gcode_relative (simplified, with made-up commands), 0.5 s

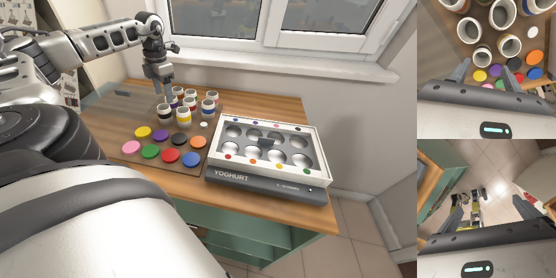R 310 -290 285, 0 0 -100, 0 -100 0, 110. L 353 551 136, -1 0 -100, -7 -100 0, 68. Base. Head 46 45. Camera 96 58 446, 49 50 -71, 72 -70 0

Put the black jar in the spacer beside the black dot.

T2 G91 G1 X-5.3 Y13.7 Z-27.3 A-0.1 B-0.2 C0.4 S68.5
